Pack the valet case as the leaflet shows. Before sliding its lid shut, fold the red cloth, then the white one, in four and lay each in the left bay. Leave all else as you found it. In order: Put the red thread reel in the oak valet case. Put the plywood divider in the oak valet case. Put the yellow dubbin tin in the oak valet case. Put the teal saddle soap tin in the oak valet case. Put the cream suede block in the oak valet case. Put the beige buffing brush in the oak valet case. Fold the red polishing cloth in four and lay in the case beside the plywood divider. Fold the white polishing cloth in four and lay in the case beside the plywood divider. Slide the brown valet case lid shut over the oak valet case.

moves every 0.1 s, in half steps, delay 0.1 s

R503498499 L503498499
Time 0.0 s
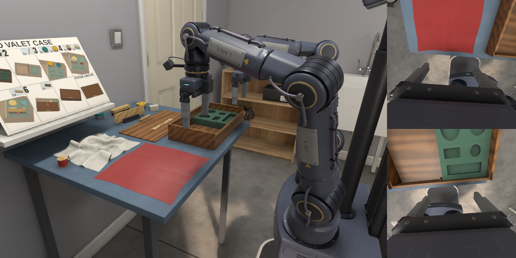C523 R551577511500600500547500588110e629528507 L503567425500600500547500588110e561528376

R503500499 L503500499
hold
Re500492500 Le501492498
hold
Re502482501 Le502482496
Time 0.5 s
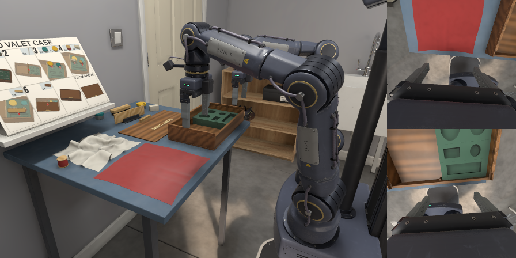C523 R551577511500600500547500588110e629528507 L503568425500600500547500588110e561528375

Re501478503 Le502478496
Re502474501 Le502474496
Re500474500 Le502474496
Re500470500 L500500500e502470496
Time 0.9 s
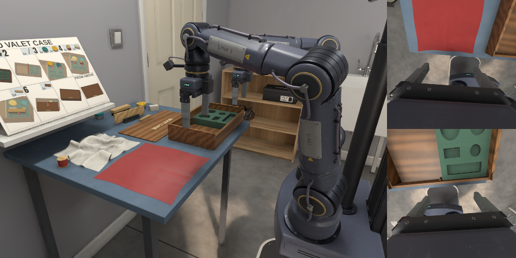C523 R551578511500600500547500588110e629524507 L503568425501600500547500588110e562524375

Re499468502 Le502466496
Re499466502 Le502466496
Re498464504 Le502462496
R501500498e496460503 L503500499e502460496
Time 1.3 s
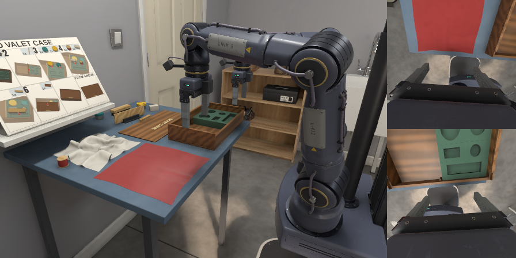C523 R551577511500600500547500588110e629517507 L503568425501600500547500588110e562517374

Re496458503 Le501456498
Re495458502 Le501458498
R502500501e494460504 Le498458499
Re494458504 Le498458499
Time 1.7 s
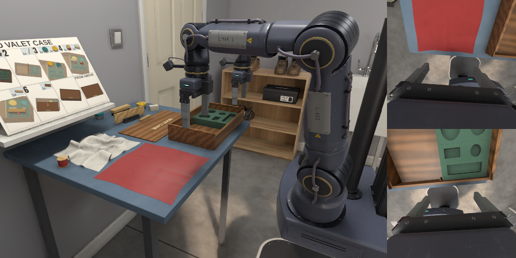C523 R551578511500600500547500588110e628509508 L503568425501600500547500588110e562509373

Re492458503 Le497456501
Re492458503 Le496458503
Re491460504 Le495458502
Re489460504 Le494458504
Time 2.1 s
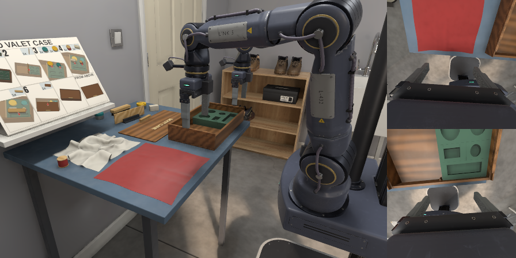C523 R551578511500600500547500588110e627500508 L503568425501600500547500588110e562500373

Re487460504 Le494458504
Re487460504 Le491458504
R503498499e487460504 Le491458504
Re485460504 Le490460506
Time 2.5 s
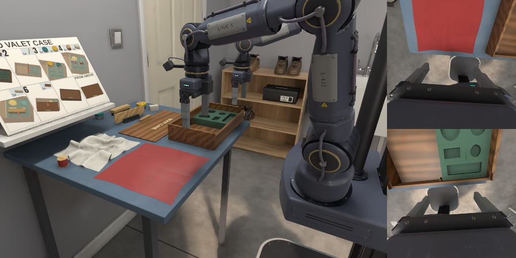C523 R551578511500600500547500588110e624492509 L503568425501600500547500588110e560491374

Re484462505 Le490460506
Re481462506 Le487458507
Re481462506 Le487458509
Re479462505 Le487460509
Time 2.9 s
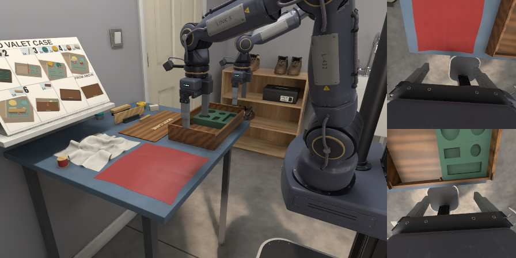C523 R551578511500600500547500588110e621484510 L503568425501600500547500588110e558483375

Re479464505 L502496501e487460509
R503498499e481468506 Le487466509
Re484474505 Le487472507
Re487480503 Le491478504
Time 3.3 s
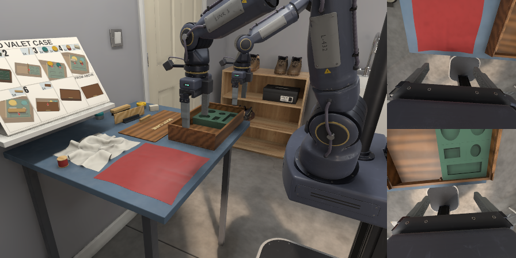C523 R551578511500600500547500588110e617476511 L503568425501600500547500588110e555475377

Re490484502 Le493484505
Re490486502 Le494486504
L503496499
R503496499e495492502 Le496492503
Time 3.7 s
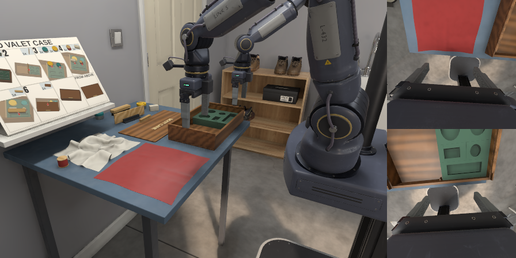C523 R551578511500600500547500588110e614473512 L503568425501600500547500588110e554471378

Re496494503
hold
hold
hold
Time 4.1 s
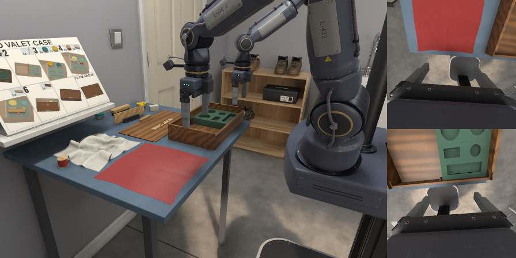C523 R551577511500600500547500588110e614471512 L503568425501600500547500588110e553469379

hold
B502501500
B511504500
B524510500
B538516501
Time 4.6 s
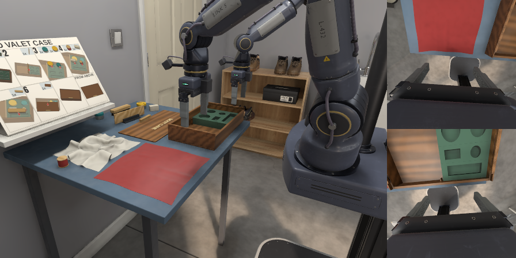C523 R549577512500600500547500588110e612471512 L501567425500600500547500588110e552469379

R494502499 B548521501
B554523501
B556524501
B553523501
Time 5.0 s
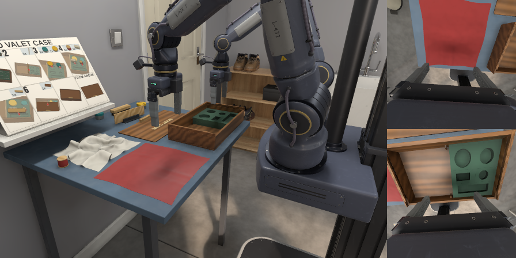C523 R526578513500600500547500588110e592472514 L478568427501600500547500588110e532469381

B547520501
B536515501
B524510500
hold
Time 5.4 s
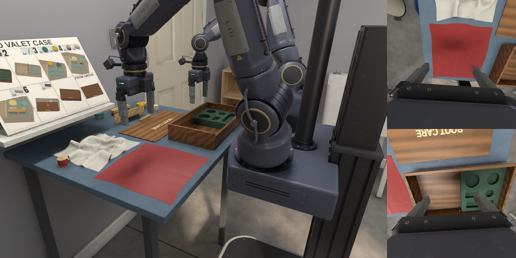C523 R506578515500600500547500588110e571471516 L459568428501600500547500588110e511469382

hold
hold
hold
hold
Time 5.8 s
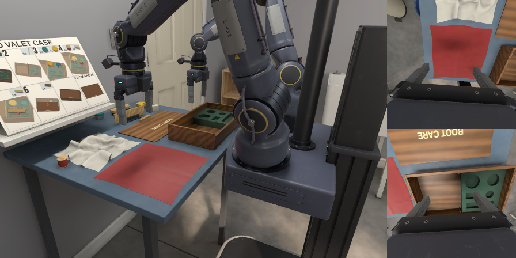C523 R506577515500600500547500588110e569471516 L459567428500600500547500588110e509469382

hold
hold
L481506502500500500460
L455514504500500500460
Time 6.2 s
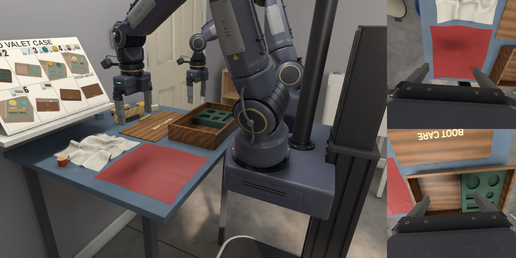C523 R506577515500600500547500588110e568471516 L458567428500600500547500588110e508469382

R500500500 L425526507500500500460
L405530506
L393534509
L388536509501500503460
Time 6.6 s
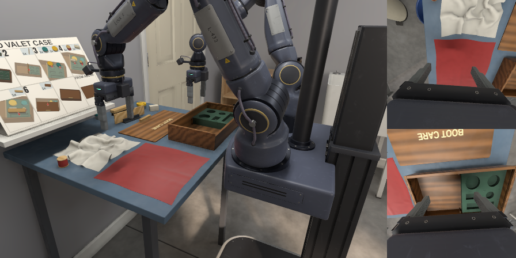C523 R506578515500600500547500588110e568472516 L441573430501600500547500588093e498474388

L388536509501500503470
L388536509
L387536511
L386538510
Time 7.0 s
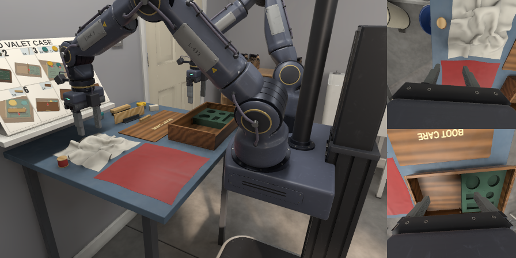C523 R506577515500600500547500588110e568471516 L418581432501600500547500588056e482487396

L388538509
L399540510
L425554507
L457566505
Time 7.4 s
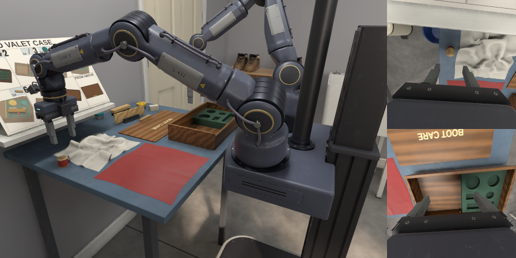C523 R506578515500600500547500588110e568471516 L396590434501600500547500588056e467508405

L484560501
L496546500
L501524498
L502512501
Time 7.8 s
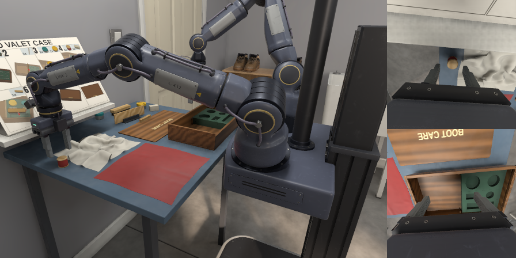C523 R506577515500600500547500588110e568471516 L392601434500600500547500588056e463520408

hold
hold
L503498499
hold
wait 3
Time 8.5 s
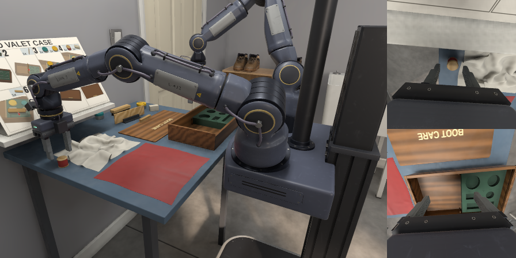C523 R506577515500600500547500588110e568471516 L392602434500600500547500588056e463521408

L504496500
hold
hold
hold
L504510502
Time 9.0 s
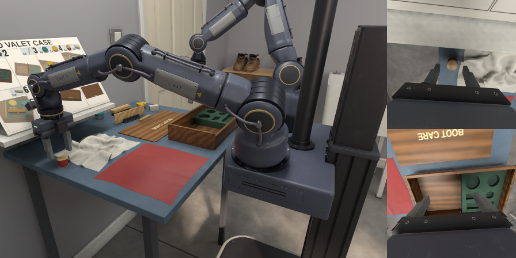C523 R506577515500600500547500588110e568471516 L392602434500600500547500588056e463520408

L504524504
L505528503
L504522502500500500460
L504514500500500500460
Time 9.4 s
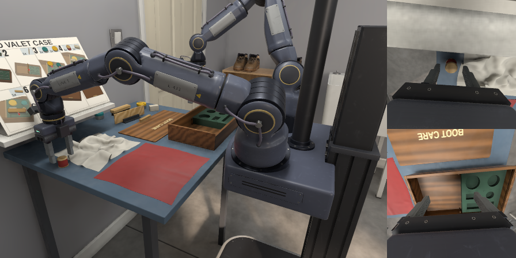C523 R506578515500600500547500588110e568471516 L392607435500600500547500588056e462522408

L503508499500500500460
L503502499499500502460
L502500501499500502467
hold
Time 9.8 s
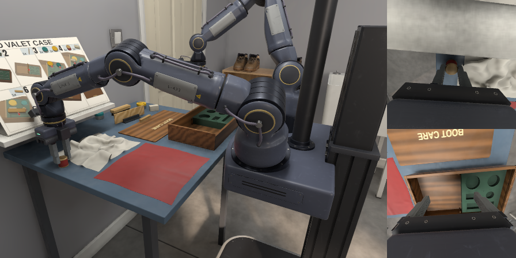C523 R506577515500600500547500588110e568471516 L393608435500600500547500588030e462523408

hold
L503500499
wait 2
L503474499
L503446499
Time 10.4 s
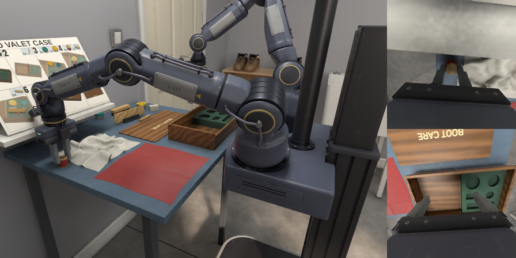C523 R506578515500600500547500588110e568471516 L393608435500600500547500588030e462523408

L503414499
L510406498
L530408497500504500500
L559420494501510498500
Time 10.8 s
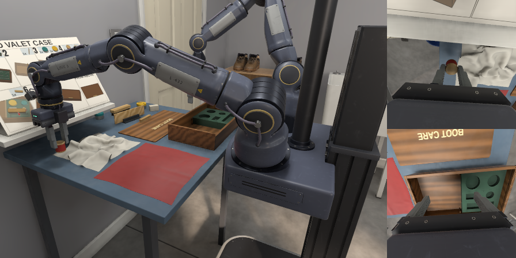C523 R506577515500600500547500588110e568471516 L394592435499600500547500588030e464515407

L590452489501514498500
L611478488500518500500
L623496487500520500500
L631498487500522500500
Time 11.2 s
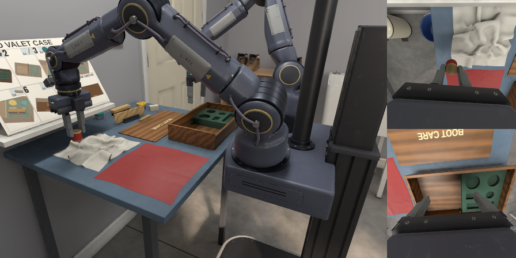C523 R506577515500600500547500588110e568471516 L412583433499600500556500583030e475495401

L634500487499520497500
L634500487499520497500
L635500485501522498500
L634498487501522498500
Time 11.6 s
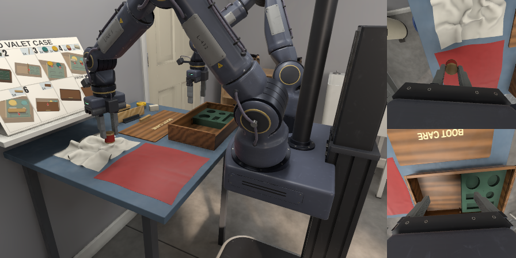C523 R506578515500600500547500588110e568471516 L439583430499600500568500573030e489480393

L627498487499520497500
L623500487498520499500
L597500490500516500500
L571500493501510498500
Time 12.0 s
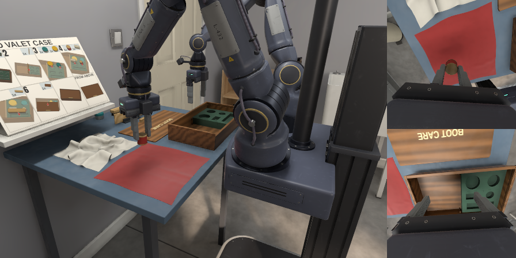C523 R506578515500600500547500588110e568472516 L465583428499600500578501563030e502472386

L538498496
L515500496498502499500
L503498499
L501498498500500500500
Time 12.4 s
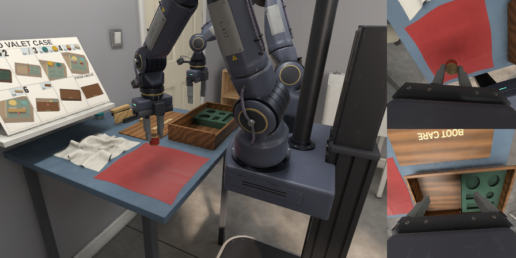C523 R506578515500600500547500588110e568472516 L471583427500600500580500560030e507470383

hold
hold
L502500501 B499496503
B496488508
